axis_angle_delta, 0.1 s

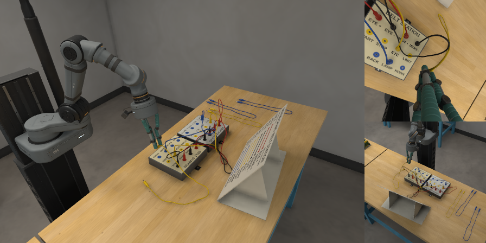R 533 231 169, 29 -5 -96, 93 -20 29, 13. Base. Camera 1137 -337 832, -52 64 -56, 80 60 -5

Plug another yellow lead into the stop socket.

position: -0.4 4.0 0.1; rotation: -0.28 -0.96 0.00 9.7; gripper: 0.0
base: 0.0 0.0 0.0
